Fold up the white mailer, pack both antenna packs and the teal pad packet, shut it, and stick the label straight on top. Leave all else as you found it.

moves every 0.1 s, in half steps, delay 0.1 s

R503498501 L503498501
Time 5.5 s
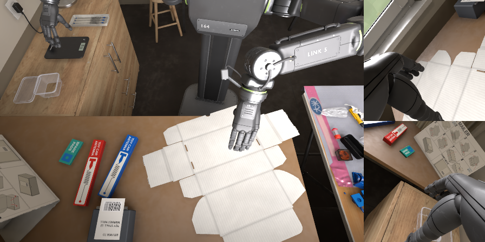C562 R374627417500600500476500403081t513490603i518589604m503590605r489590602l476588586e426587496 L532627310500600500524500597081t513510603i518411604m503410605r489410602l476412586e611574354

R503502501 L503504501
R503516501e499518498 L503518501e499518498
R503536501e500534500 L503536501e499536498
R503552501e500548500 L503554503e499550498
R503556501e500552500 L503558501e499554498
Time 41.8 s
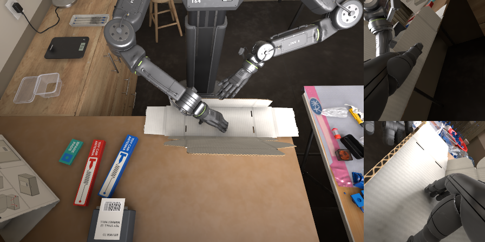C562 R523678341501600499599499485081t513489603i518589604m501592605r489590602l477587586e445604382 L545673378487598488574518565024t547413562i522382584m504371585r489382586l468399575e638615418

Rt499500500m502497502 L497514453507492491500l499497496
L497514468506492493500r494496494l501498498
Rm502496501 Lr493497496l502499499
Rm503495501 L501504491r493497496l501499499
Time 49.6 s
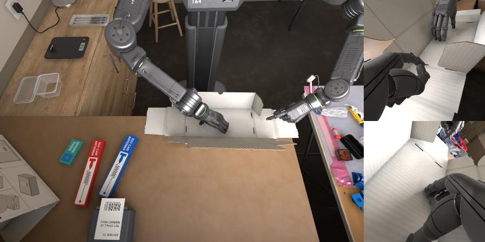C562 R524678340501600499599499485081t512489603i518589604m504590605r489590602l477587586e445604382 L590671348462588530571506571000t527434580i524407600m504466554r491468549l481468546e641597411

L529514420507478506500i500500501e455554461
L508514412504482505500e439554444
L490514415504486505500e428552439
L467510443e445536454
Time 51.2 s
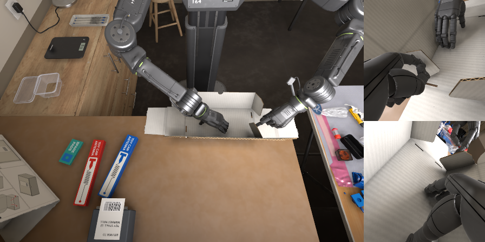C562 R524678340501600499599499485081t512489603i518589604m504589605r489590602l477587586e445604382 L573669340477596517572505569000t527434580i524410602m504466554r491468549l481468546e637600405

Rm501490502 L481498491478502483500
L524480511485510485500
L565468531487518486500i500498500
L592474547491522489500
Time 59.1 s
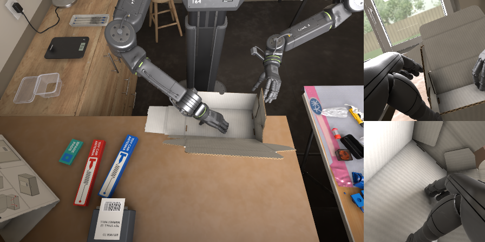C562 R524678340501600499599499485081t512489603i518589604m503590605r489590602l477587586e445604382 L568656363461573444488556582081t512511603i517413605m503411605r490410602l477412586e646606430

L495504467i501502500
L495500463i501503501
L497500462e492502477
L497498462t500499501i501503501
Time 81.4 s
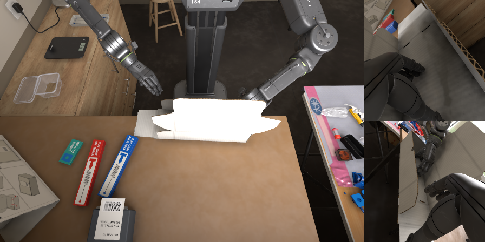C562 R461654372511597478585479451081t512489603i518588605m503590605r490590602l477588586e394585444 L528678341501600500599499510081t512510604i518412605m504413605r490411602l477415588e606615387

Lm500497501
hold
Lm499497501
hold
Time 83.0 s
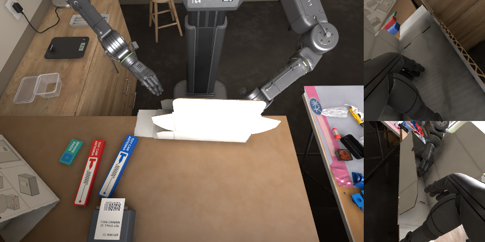C562 R461653371511597477585479451081t521494605i518590604m503592605r490590602l477588585e394585444 L528678341499600499599502510081t512510603i518412605m504412606r489410602l477415587e606616387

Rt532573467i504527480m500529487r497521489l493509493
Rt498569462i503521481m500521488r497523485l491514487
Ri501509490m500511491r498513490l493512489
Rt485519490i500503497m500508492r499507493l496508491 Lm499499501
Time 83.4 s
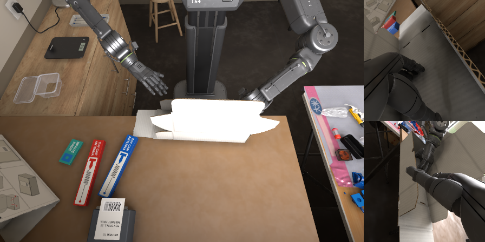C562 R461654371511597478585479451032t561575569i522617586m503622592r486616588l469597579e394585444 L528678341499600499599501510081t512510603i518412605m503406604r489410602l477415587e606616387

Rt493504499i501500500m500498501 Lm499500501
Rt494496507i502492507m500458518r501481512l499496503 Lm499501501
Rt490489512i503486511m501417502r504434512l504465514 Lt501501500
Rt484485513i502483512m501419465r506415479l512436497 Lm499502501
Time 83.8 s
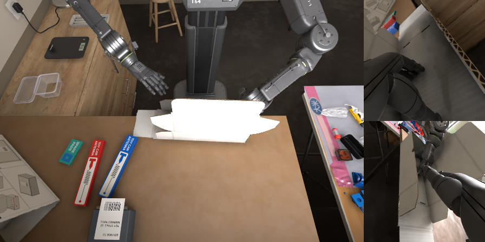C562 R461654371511597477585479451012t547582569i523613589m503600604r486607594l467597578e394585444 L528678341499600499599501510081t512510603i518412605m503406604r489410602l477414587e606616387

Rt482488507i500483510m501452451r504439450l514439467 Lm500503502
Rt487492503i499487507m500488464r502478455l517471458
Rl506495476 Lm500504502l500498499
Rt499497500i500497501l500500492 Lm500505502
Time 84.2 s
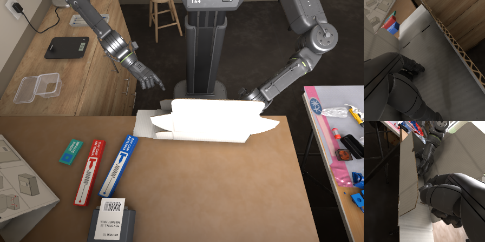C562 R461654371511597477585479451000t528568579i524594601m504533557r492532552l482531551e394585444 L528678341499600499599501510081t513511603i518412605m503407605r489410602l477414587e606616387

R498506501t500498501m500500498r500500498l500500497
R490538507497496499500l500500498 Lm500506502
R482574510492494497500 Lm500507502
R486602504l500500499
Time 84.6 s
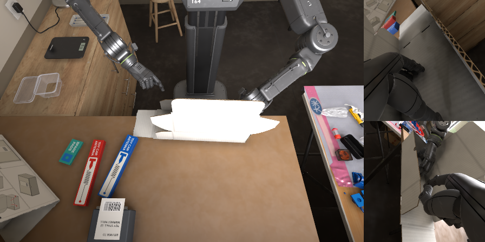C562 R460657372512597477585478452000t527566579i524592602m504533554r492532549l482531547e394586444 L528678341499600499599501510081t513511603i518412605m503407605r489410602l476412586e606616387

R497608488 Lt500499500m500508502
R505576456510502498500
R511538430524504494500l500501499e524516409 Lm501508502
R524506418534510492500e531500400 Lm501509502
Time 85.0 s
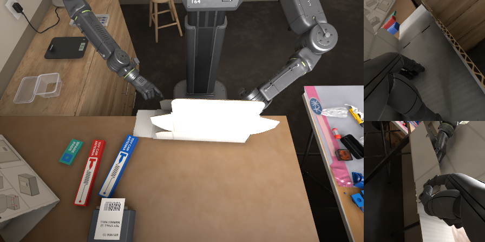C562 R460673368514597478585477453000t527566580i524592602m504533554r492532549l482531546e396590435 L528678341499600499599501510081t513510603i518412605m503408604r489410602l476412586e606616387

R536492421537512490500e536488397
R556490437539514490500e542490401 Lm501509503
R570492455541512489500e546492409 Lm500509503
R578494473540504487500 Lm500510503
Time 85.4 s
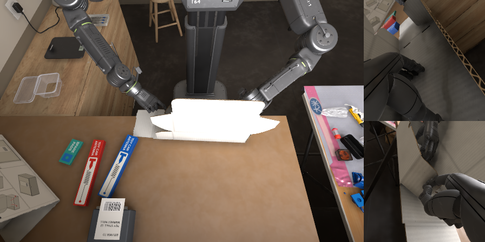C562 R466672357520598499580483443000t527566580i524590603m504533554r492532549l481532545e401590418 L528678340499600499599501511081t513510603i518412605m503408604r489410602l476412586e606616387

R577498491539494485500
R568500506539486483500i500503499 Lm501511503
R558504519539480483500i500504499
R544504522536478482500e530546474 Lm501512503
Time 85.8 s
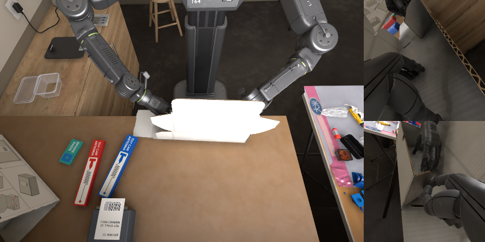C562 R478672356527593523581490443000t527566580i523591602m504533554r492532549l481532545e409592406 L528678340499600499599501510081t513510603i518412605m503408605r489410602l476412586e606616387

R532506523533480481500i501503499e526552484
R519504520524486485500e515542496
R509502511513494490500i502501499e509530501 Lm500513502
R489498494506506498500i502501500e496514511
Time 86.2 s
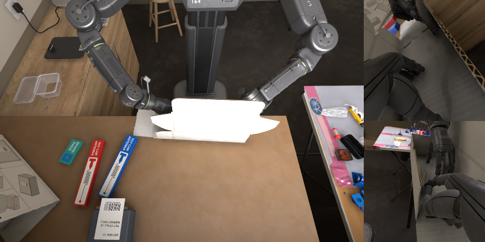C562 R484673360533585542586492450000t527566580i523594601m504533554r492532549l481532545e413599403 L528678340499600499599501510081t513510603i518412605m504409605r489410602l476412586e606616387

R469496479501514502500
R453494466498520505500i501500500
R446494460496524506500i501500500 Lm500513503
R439494463494528507500
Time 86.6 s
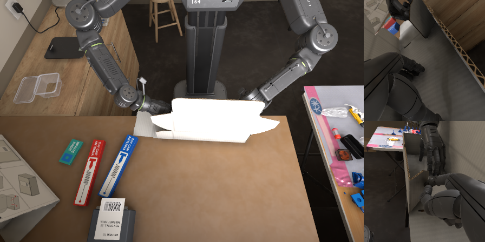C562 R478672356535585540582492443000t527566580i525594601m504533554r492532549l481532545e412601405 L528678341499600499599501510081t513510603i518412605m504409605r489410602l476412586e606616387

R433496470495530509500i500498501
R426496475495532509500i499497501
R424498474497532508500
R421504458501534502500
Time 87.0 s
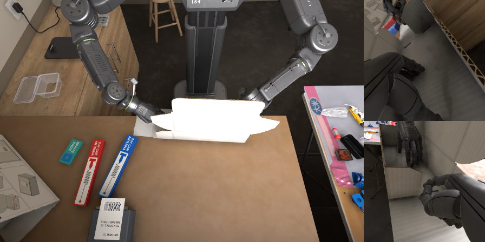C562 R467671350538587531571494430000t527566580i525593602m504533554r492532549l481532545e408599410 L528678341499600499599501510081t513510603i518412605m504409605r489410602l476412586e606616387

R425508437505534496500
R448508414508530492500e530540474 Lm499514502
R479506405507526491500e545552459
R515506428e542544462
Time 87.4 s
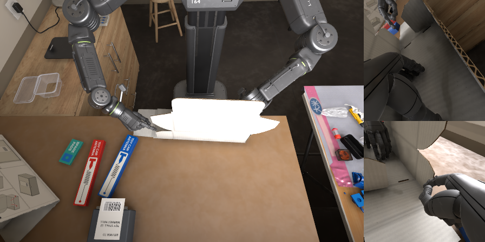C562 R455672339545585526557495418000t527566580i524592602m504533554r492532549l481532545e408601410 L527678341499600499599501510081t513510603i518412605m503410605r489410602l476412586e606616387

R540506467
R545502520
R539500560497498503500
R535500576494490507500
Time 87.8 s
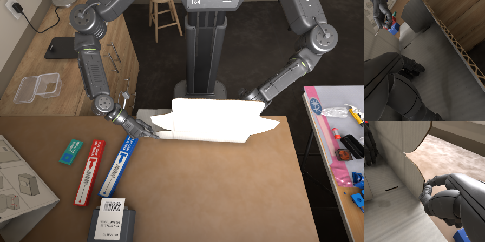C562 R460673335548584525552495415000t527566580i524592602m504533554r492532549l481532545e412606407 L527678341498600499599502510081t513510603i518412605m503410605r489410602l476412586e606616387

R542498573492482512500
R560496555489476516500
R574496536485476522500e504476483
R582496515481484526500e515466463
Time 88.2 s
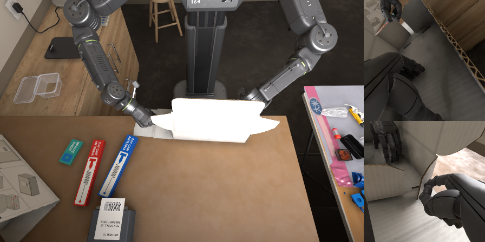C562 R467673346540589524560495420000t527566580i523593602m504533554r492532549l481532545e407603412 L527678341499600499599501510081t513510603i518412605m503410605r489410602l476412586e606616387

R581496500478494529500 Lm500513503
R568494490477504527500
R551494487479508522500i501500500
R538494486481508517500i501501499
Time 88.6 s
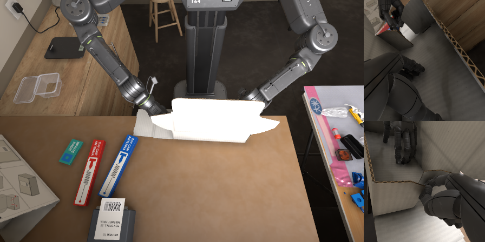C562 R479673345524596514563496423000t527566580i524591603m504533554r492532549l481532545e410596405 L528678341499600499599501510081t513510603i518412605m503410605r489410602l476412586e606616387

R532494484483508516500 Lm500514502
R534496477481510521500i501502499
R533494471478512525500
R524494470481512521500 Lm500514502
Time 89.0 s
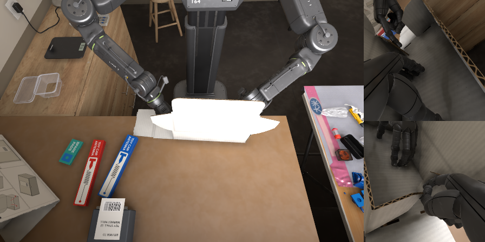C562 R484673342513599503560494420000t527566580i525591602m504533554r492532549l481532545e414594401 L527678341499600499599501510081t513510603i518412605m503410605r489410602l476412586e606616387

R511492480487506514500
R492484501492496508500i500502499
R473476523498488505500
R459468537500484504500i499502499
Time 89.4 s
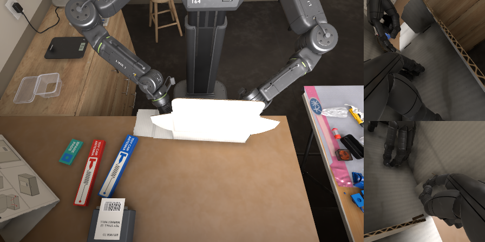C562 R485671339505600495559493420000t527566580i525591602m504533554r492532549l481532545e415597400 L527678341499600499599502510081t513510603i518412605m504410605r489410602l476412586e606616387

R450464541502480504500i499501500
R432460540502474504500i499502500
R414460537500470504500i500501500 Lm500515502
R401470538498468505500
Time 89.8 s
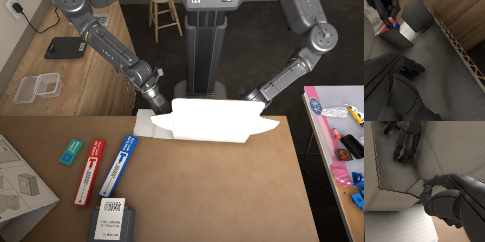C562 R475665346503600496569495428000t527566580i524594601m504533554r492532549l481532545e409590406 L527678341499600499599501510081t513510603i518412605m504410605r489410602l476412586e606616387

R396484541494468507500i500499500
R396506547491468508500
R398526552487468510500
R400540556485468511500
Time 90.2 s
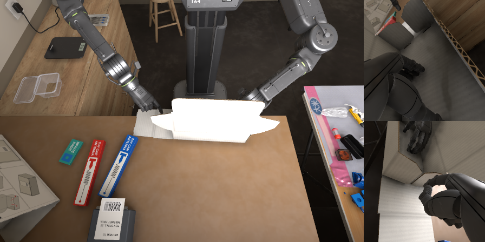C562 R458663353500600492581495442000t527566580i524593602m504533554r492532549l481532545e401584419 L527678341499600499599501510081t513510603i518412605m503410605r489410602l476412586e606616387

R406542554483472512500
R434532539489480509500
R465516519
hold
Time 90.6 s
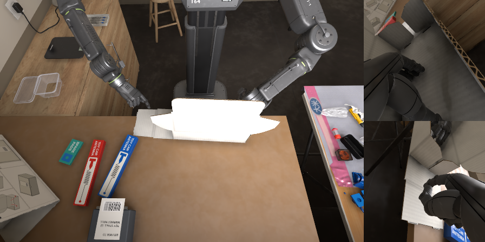C562 R443669361496598483589496455000t527566580i524593601m504533554r492532549l481532545e396587432 L527678341499600499599501510081t513510603i518412605m503410605r489410602l476412586e606616387

hold
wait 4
R504498500
Lm499514503
hold
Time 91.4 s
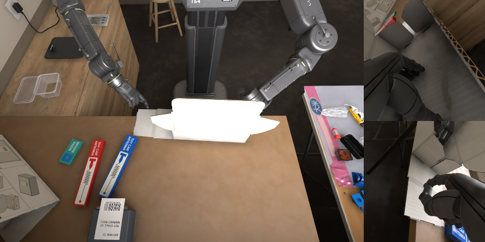C562 R442670361496598483590497456000t527566580i524593601m504533554r492532549l481532545e396587433 L527678341499600499599501510081t513510603i518412605m503410605r489410602l476412586e606616387

hold
hold
R503500501 Lm500515502
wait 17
Lm500514501
hold
hold
Lm500514502
